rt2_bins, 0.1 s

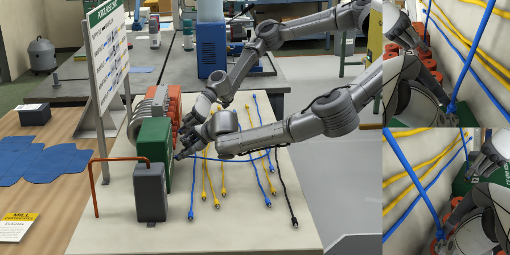R 808 -30 52, 77 -2 -64, -1 100 -4, 3, tips 16 37 135, 18 63 136, 7 49 68, -11 46 60. L 808 191 51, 78 1 -63, 1 100 4, 3, tips 16 -36 135, 18 -62 136, 7 -49 67, -11 -47 60. Base. Camera 702 1628 724, 4 -93 -37, -100 -2 -5

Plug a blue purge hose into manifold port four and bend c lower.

0 127 128 128 128 128 128 249 128 128 128 128 128 128 128 128 128 128 128 128 127 128 128 128 128 128 248 128 128 128 128 128 128 128 128 128 128 128 128 128 128 128
